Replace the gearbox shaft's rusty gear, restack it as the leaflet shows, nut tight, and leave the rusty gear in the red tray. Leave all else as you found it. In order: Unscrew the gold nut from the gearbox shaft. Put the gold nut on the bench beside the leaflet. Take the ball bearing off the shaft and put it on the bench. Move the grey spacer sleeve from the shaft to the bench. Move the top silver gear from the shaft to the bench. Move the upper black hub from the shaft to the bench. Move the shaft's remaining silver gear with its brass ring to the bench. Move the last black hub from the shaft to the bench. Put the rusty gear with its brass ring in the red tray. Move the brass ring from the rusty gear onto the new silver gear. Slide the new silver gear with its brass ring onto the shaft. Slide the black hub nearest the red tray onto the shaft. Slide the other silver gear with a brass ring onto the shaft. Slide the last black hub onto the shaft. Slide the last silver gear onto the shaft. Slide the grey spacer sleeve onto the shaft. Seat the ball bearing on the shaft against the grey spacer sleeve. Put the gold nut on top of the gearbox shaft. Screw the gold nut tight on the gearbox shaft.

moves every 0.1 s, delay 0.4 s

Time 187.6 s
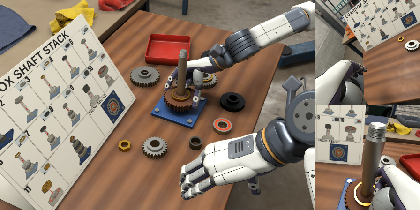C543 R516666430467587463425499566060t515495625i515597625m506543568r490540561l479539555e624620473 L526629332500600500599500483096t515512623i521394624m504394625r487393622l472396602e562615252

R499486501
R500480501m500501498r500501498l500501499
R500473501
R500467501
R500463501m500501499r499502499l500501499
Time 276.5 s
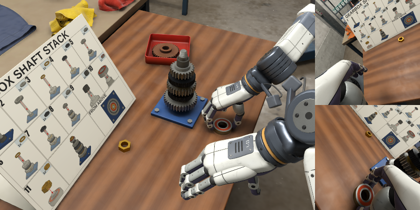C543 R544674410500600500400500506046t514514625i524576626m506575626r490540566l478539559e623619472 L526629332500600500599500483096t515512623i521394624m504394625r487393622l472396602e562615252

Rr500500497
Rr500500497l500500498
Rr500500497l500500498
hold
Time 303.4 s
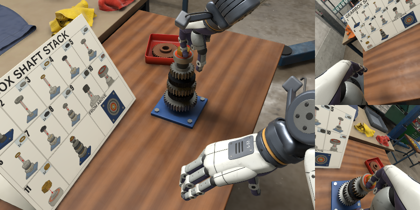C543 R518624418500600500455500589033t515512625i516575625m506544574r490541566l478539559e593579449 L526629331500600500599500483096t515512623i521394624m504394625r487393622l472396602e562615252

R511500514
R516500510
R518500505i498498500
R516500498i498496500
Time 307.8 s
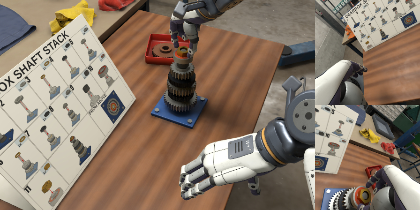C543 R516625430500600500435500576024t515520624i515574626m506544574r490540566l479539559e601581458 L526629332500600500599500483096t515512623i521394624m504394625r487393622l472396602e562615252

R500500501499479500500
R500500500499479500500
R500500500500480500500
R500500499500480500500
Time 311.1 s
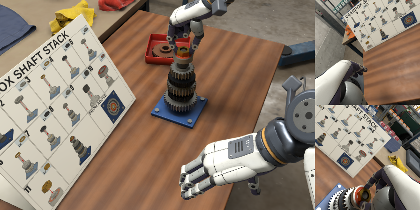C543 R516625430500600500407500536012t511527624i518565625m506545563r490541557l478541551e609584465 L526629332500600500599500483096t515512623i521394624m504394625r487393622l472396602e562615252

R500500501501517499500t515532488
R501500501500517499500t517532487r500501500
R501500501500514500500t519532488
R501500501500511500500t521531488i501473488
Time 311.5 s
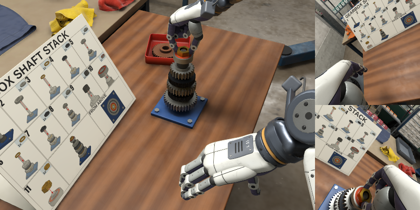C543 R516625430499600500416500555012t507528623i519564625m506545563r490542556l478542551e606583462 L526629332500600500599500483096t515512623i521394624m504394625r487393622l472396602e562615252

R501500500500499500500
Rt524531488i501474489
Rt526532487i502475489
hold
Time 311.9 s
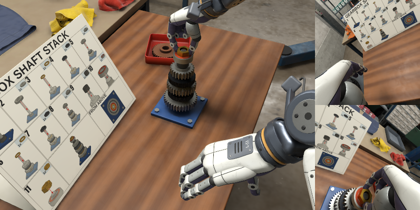C543 R515625430500600500428500570011t504528623i520563625m506545563r490543556l478542550e603582460 L526630332500600500599500483096t515512623i521394624m504394625r487393622l472396602e562615252

Ri504477491
R501499500500500500500t526531489i504479492
hold
Ri502478491
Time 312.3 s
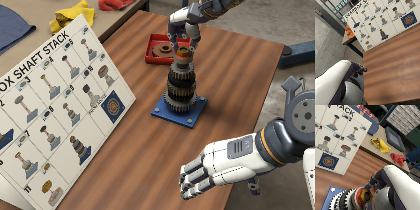C543 R515625429499600500426499567012t503527623i515563624m506545563r490543556l478542550e603582460 L526630332500600500599500483096t515512623i521394624m504394625r487393622l472396602e562615252

Ri501476490
hold
Rt525531488i503479492
hold
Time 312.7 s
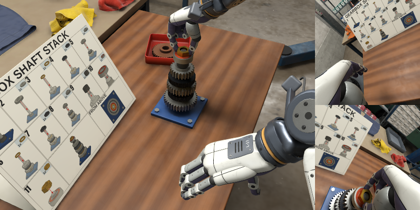C543 R515625430499600500425499566012t505527623i518564625m506545563r490543556l478542550e604582461 L526629332500600500599500483096t515512623i521394624m504394625r487393622l472396602e562615252

R501500500500500500500
hold
hold
hold
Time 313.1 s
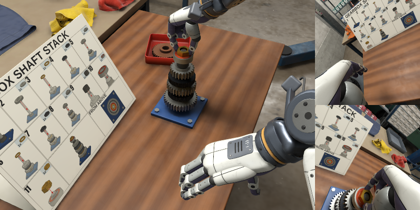C543 R515625429499600500424500566012t504527623i515563624m506545563r490543556l478542550e604582460 L526629332500600500599500483096t515512623i521394624m504394625r487393622l472396602e562615252

Rt516524493i502483494
Rt507508499i500494498
Rt500499500i500501500
Rt501496500i500503500
Rt502495500i500505500
Rt508491501i500510501m500499505r500498503l500498504
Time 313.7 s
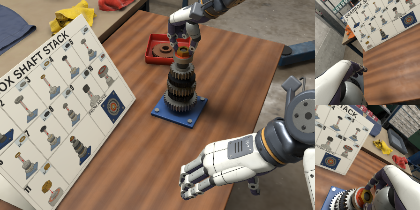C543 R515625429499600500423500564013t502527623i515564624m506545563r490543556l478542550e604582461 L526629332500600500599500483096t515512623i521394624m504394625r487393622l472396602e562615252

Rt509494501i500511500m500500506r500497504l500499503
Rt508498501i499504500m500500506r500498507l501498505
Rt505501501i500499500m500500506l501499502
Rm500499505r500499503l500500502
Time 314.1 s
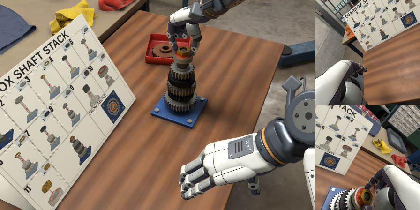C543 R515625430499600500424500565021t505521623i515570625m506544564r490543557l478541551e604582461 L526629332500600500599500483096t515512623i521394624m504394625r487393622l472396602e562615252

Rt502501500r500500502l500500502
Rr500500502
Rr500500502
Rl500500502
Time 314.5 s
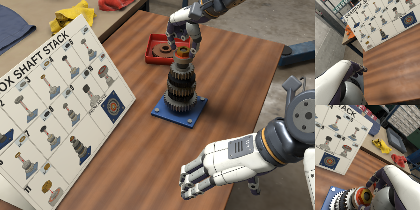C543 R515625430499600500424499566024t514519624i515574625m506543573r490540564l478540556e604582461 L526629332500600500599500483096t515512623i521394624m504394625r487393622l472396602e562615252

R500493500500503500500t501487500i500513500r500500501
R501481501500504499500t501475500i500525500
R510471499t501473500i500526500l501500501
R526467495500501500500t500480498i500518498
R542472490i500509498
R553479488
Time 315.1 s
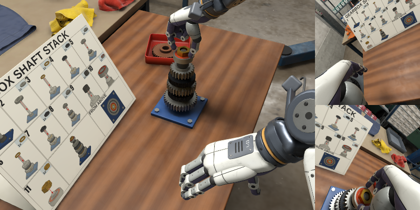C543 R515624430499600500426500567034t515513624i515581626m506543574r490540566l478540559e603581460 L526629332500600500599500483096t515512623i521394624m504394625r487393622l472396602e562615252

R557487486
R557490486
R550492488
R540493490
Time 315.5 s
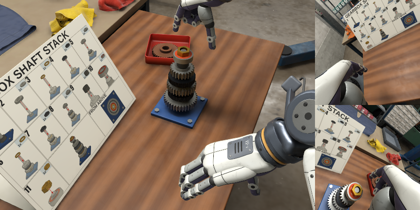C543 R526612427499600500427499568071t515489623i515605624m506543574r490540566l479539559e610576464 L526629332500600500599500483096t515512623i521394624m504394625r487393622l472396602e562615252

R526496494
hold
hold
hold
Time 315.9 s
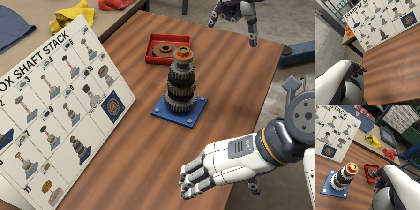C543 R549608421499600500427499568072t515488623i515606623m506543574r490540566l479539559e619575469 L526629332500600500599500483096t515512623i521394624m504394625r487393622l472396602e562615252

hold
hold
hold
hold
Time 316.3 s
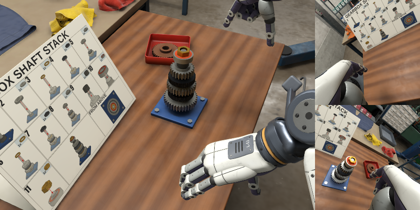C543 R552607421499600500427500568072t515488623i515606623m506543574r490540566l479539559e620575469 L526629332500600500599500483096t515512623i521394624m504394625r487393622l472396602e562615252

hold
hold
hold
hold
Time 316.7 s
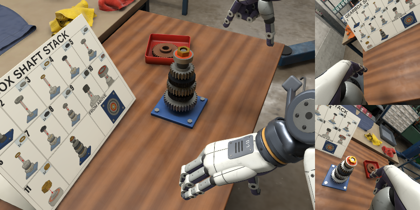C543 R552607421500600500427500568072t515488623i515606623m506543574r490540566l479539559e620575469 L526629332500600500599500483096t515512623i521394624m504394625r487393622l472396602e562615252

hold
hold
hold
hold
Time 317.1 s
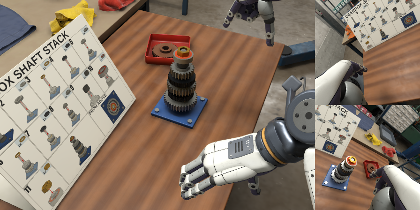C543 R552607421500600500427500568072t515488623i515606623m506543574r490540566l479539559e620575469 L526629332500600500599500483096t515512623i521394624m504394625r487393622l472396602e562615252

done
